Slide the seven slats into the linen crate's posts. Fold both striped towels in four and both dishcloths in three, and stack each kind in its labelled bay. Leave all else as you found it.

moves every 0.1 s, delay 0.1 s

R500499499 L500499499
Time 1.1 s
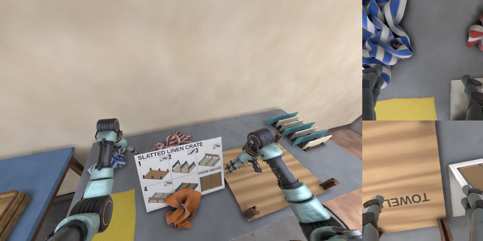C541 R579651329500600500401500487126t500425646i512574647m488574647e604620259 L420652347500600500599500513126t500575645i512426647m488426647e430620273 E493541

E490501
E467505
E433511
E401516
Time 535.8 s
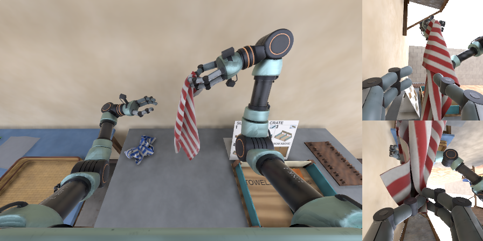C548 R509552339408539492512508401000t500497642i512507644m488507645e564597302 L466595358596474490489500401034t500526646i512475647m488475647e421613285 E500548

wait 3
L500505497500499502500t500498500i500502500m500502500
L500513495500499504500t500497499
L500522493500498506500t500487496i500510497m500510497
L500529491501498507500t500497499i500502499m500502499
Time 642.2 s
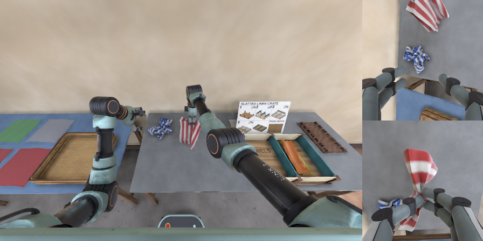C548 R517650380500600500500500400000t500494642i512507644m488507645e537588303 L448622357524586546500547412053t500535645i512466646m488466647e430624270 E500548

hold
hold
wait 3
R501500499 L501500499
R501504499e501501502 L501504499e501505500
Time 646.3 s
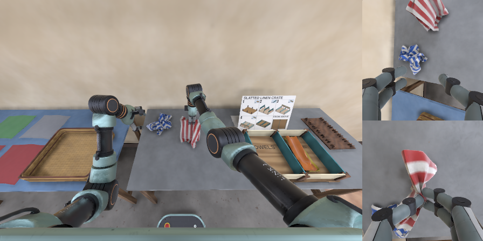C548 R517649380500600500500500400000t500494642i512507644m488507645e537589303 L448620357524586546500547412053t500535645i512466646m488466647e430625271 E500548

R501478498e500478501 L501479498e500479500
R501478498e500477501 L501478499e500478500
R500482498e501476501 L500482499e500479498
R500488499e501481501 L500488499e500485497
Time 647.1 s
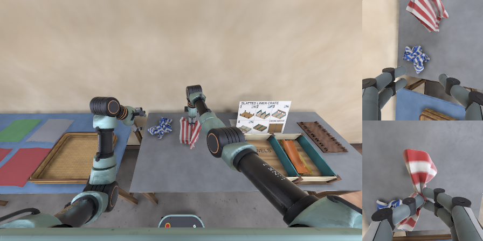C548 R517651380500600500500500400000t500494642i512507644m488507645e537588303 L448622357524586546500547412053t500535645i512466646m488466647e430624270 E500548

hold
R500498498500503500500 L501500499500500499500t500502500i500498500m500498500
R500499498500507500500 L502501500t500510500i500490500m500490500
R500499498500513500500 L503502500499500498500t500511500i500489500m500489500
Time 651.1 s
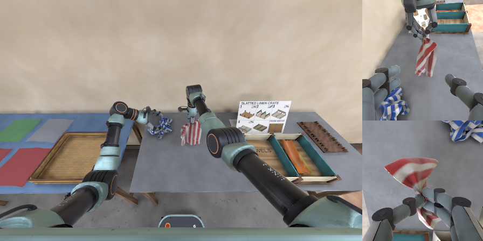C548 R517650380500600500494500600000t500494643i512507645m488507645e537588303 L470637369575561523518515403075t500546645i512455646m488455647e429620278 E500548

R501499499500505500500 L506504503498500495500
L507505502498500495500
L507504502498500494500
L507504503498500494500
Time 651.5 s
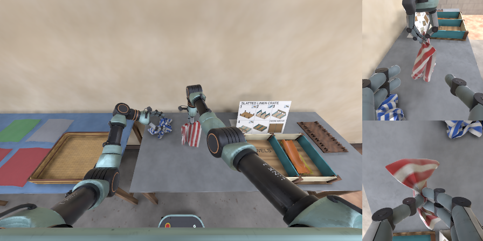C548 R517650380500600500500500600000t500494643i512507645m488507645e537588303 L473640371580556520518510402075t500546645i512455646m488455647e430619280 E500548

L507504503498500494500
L507505503497500494500
L507505503497500494500
L507504503498501494500
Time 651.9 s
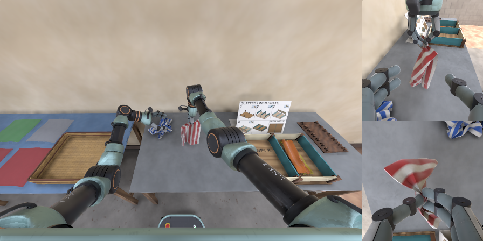C548 R517650380500600500500500600000t500494643i512507645m488507645e537588303 L476642372585549518518505402075t500546645i512455646m488455647e431617282 E500548

L506503502499501495500
L505503501499500496500
L504502500499500497500
L503501500499500498500
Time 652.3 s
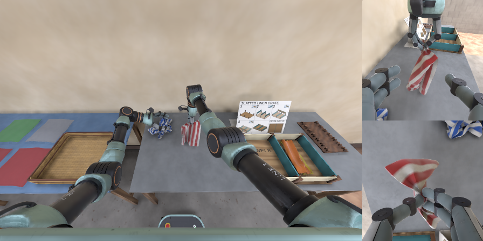C548 R517650380500600500500500600000t500494643i512507645m488507645e537588303 L478643374589543517518501402075t500546645i512455646m488455647e432616284 E500548

hold
hold
hold
hold
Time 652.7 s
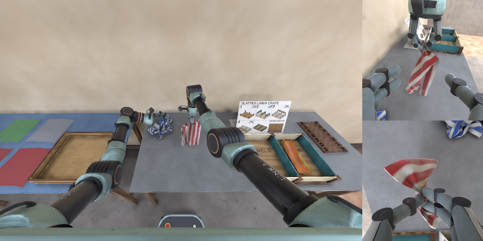C548 R517650380500600500500500600000t500494643i512507645m488507645e537588303 L479643374589542516518500402075t500546645i512455646m488455647e432615285 E500548

hold
hold
hold
hold
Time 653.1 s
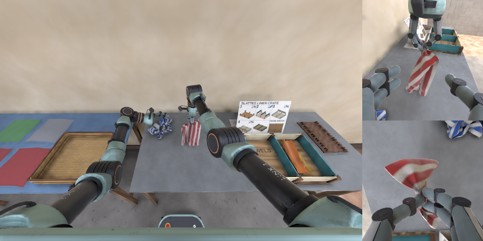C548 R517650380500600500500500600000t500494643i512507645m488507645e537588303 L478644374589542516518500402075t500546645i512455646m488455647e432615285 E500548

hold
hold
R500497499500502500500 L500501497500499500500t500496500i500504500m500503500
R500495499500503500500 L500503496500498500500t500488500i500512500m500512500
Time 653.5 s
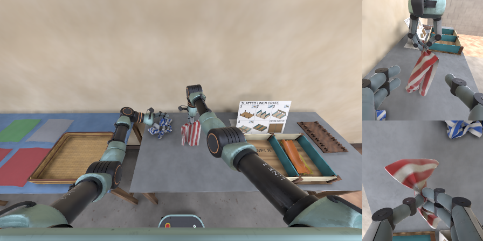C548 R517650380500600500500500600000t500494643i512507645m488507645e537588303 L478644374589542516518500402075t500546645i512455646m488455647e432615285 E500548

R500491499500505500500 L500506493500497500500t500488500i500512500m500512500
R501488499500507500500 L500508491501496500500t500488500i500512500m500512500
R501484500500509500500 L501511488500495499500t500492500
R501482500500510500500 L501512487500494499500t500492498i500506499m500506499
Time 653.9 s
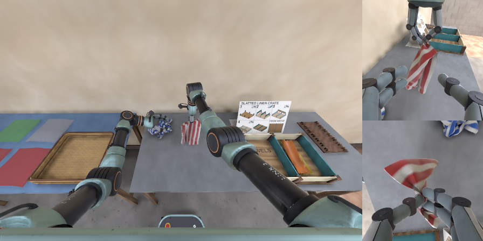C548 R517647381500600500509500600000t500494643i512507645m488507645e537587303 L478647371588542521523501403048t500533646i512468646m488467647e432618280 E500548

R500482500500510500500 L501513487500494499500t500497500i500503500m500503500
R500482500500510500500 L500514487501494499500
R500482500500510500500 L500514487501493499500t500489497i500509498m500509498
R501482500500510500500 L500514487500493499500t500498500i500503500m500503500
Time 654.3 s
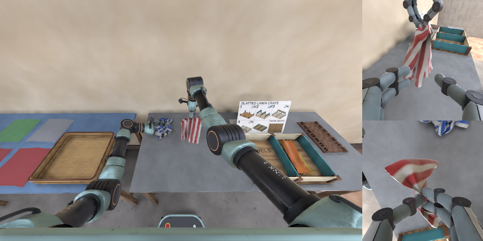C548 R517639381500600500523500597000t500494643i512507645m488507645e537585304 L478653367587541529532501405040t500528645i512472646m488471646e432624271 E500548

R501482500500510500500 L501513487500494499500t500493498i500506499m500506499
R501481500500511500500 L501514487501494499500t500504502i500498501m500499501
R500482500500511500500 L501513487501493499500
R500482500500510500500 L500513487500493499500
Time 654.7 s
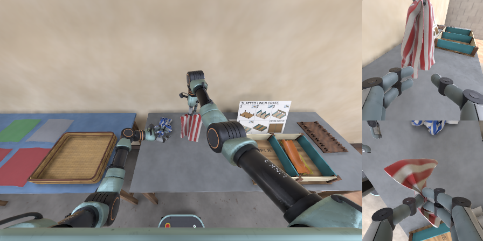C548 R517632382500600500538500593000t500494643i512507645m488507645e536583305 L478659362584540537541501409030t500524645i512477646m488476646e432629262 E500548

R500481500500510500500 L500514486500494499500
R501483500500510500500 L501513487501494499500
R501484500500509500500 L501512489501494499500
R501486500500508500500 L501510490500495500500
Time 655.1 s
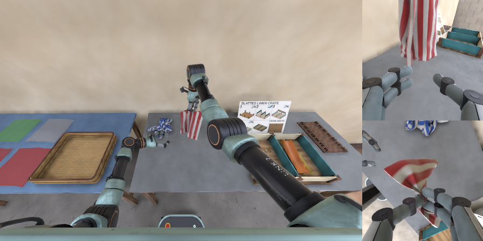C548 R517625383500600500551500586000t500494643i512507645m488507645e536580307 L478665357580538546549500413034t500526646i512475646m488475646e433632252 E500548

R500490499500506500500 L501507492500497500500
R500494499500504500500 L500504495500498500500
R500496499 L500502497
hold
